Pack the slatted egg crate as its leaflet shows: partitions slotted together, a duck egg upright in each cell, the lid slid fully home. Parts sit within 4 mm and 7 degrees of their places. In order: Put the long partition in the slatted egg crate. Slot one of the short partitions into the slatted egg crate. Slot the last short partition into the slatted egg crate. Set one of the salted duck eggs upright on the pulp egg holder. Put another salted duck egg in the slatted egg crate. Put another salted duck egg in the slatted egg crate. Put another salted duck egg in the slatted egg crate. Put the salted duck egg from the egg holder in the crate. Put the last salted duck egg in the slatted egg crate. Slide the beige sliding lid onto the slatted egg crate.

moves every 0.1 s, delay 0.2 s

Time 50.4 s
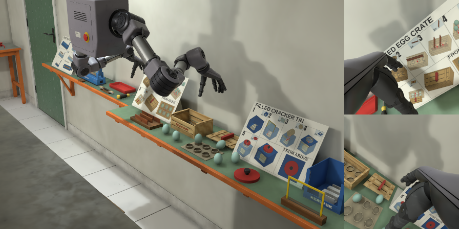C521 R547645718500600500578500562096t515488623i526605624m505606625r484606622l460602603e494605628 L450670881500600500422500438096t515512623i526395624m505394625r484394622l460398603e372639813

hold
B500502500
B502509501
B503517501
B505526502
B506535502
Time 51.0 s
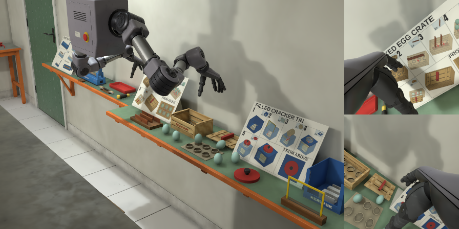C521 R546645720500600500578500562096t515488623i526605624m505606625r484606622l460602603e494605629 L449671883500600500422500438096t515512623i526395624m505394625r484394622l460398603e371639815

B507541503
B509548503
B510553504
B510559504
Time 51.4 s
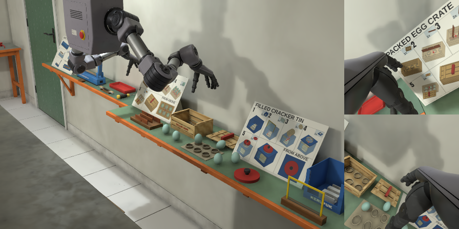C521 R538645736500600500578500563096t515488623i526605624m505606625r484606622l460602603e487605643 L440670898500600500422500437096t515512623i526395624m505394625r484394622l460398603e363639827

B511563505
B512566505
B512567505
B512568504
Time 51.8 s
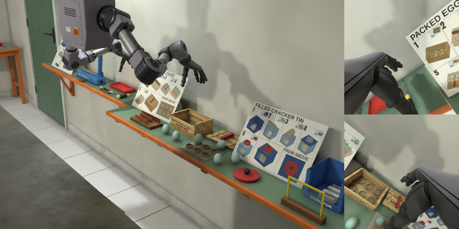C521 R526645761500600500577500564096t515488623i526605624m505606625r484606622l460602603e476605666 L424671922500600500423500436096t515512623i526395624m505394625r484394622l460398603e350639849

B512568504
B512566505
B511564505
B511560504
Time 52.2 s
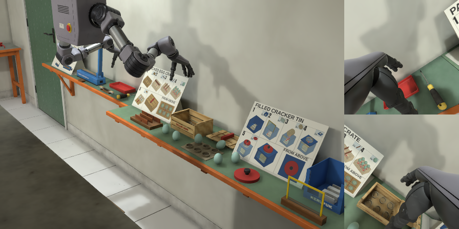C521 R512645786500600500576500565096t515488623i526605624m505606625r484606622l460602603e462605694 L409670946500600500424500435096t515512623i526395624m505394625r484394622l460398603e334639875

B510556504
B509549504
B508543503
B506536502
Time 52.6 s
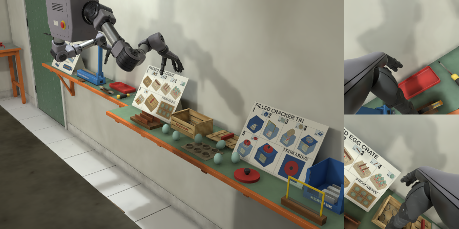C521 R497645815500600500575500566096t515488623i526605624m505606625r484606622l460602603e450605719 L392670972500600500425500434096t515512623i526395624m505394625r484394622l460398603e319639898

B505529502
B504520502
B502511501
hold
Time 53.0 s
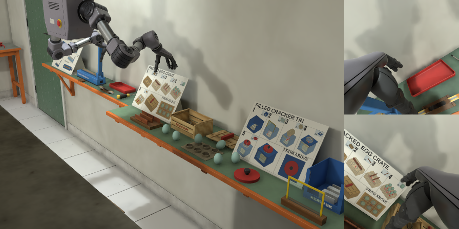C521 R489645828500600500575500567096t515488623i526605624m505606625r484606622l460602603e442605734 L383670986500600500425500433096t515512623i526395624m505394625r484394622l460398603e309639912

hold
hold
hold
hold
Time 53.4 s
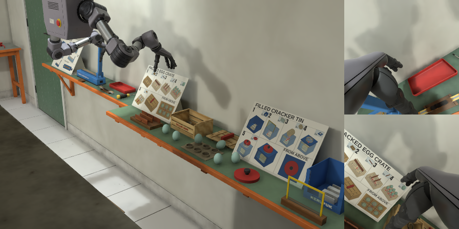C521 R489645830500600500574500567096t515488623i526605624m505606625r484606622l460602603e441605736 L382670987500600500425500433096t515512623i526395624m505394625r484394622l460398603e308639914

hold
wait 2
Rr501487501l501497502
Rr503461494l505476506
Rr505440468l511445493
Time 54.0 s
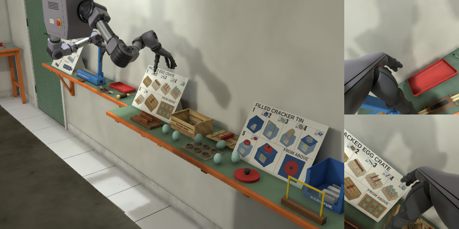C521 R488645830500600500574500567096t515488623i526605624m505606625r484606622l460602603e441605736 L382670987500600500425500433096t515512623i526395624m505394625r484394622l460398603e308639914

Rr504449451l512440464
Rr501475453l507463452
Rl501491465
Rl500500488
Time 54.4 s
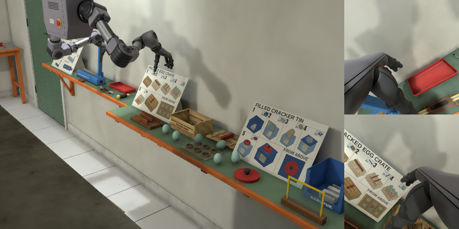C521 R488645830500600500575500567096t515488623i526605624m505606625r489541583l473539584e441605736 L382670987500600500425500433096t515512623i526395624m505394625r484394622l460398603e308639914

Rt500501500i500499500m500499500r500500497l500501496
R498508500t500504501i500496501m500496500
R494519499t500507501i499493501m500493500
R487534500500501500500t500509501i499491501m500490500
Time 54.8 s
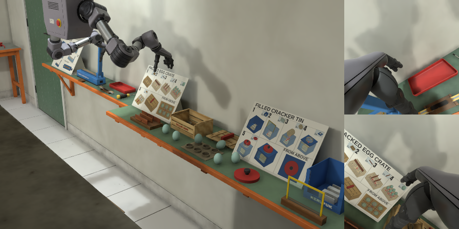C521 R489645830500600500574500567096t515489623i526604625m505606625r489540566l473537561e441605736 L382670987500600500425500433096t515512623i526395624m505394625r484394622l460398603e308639914

R484545499500502500500t500510500i499490500m500489500
R482550500t500511500i499490500m500489500
R482552498499501500500t500511500i499490500m500489500
R481552498499502500500t500511500i499490500m500489500
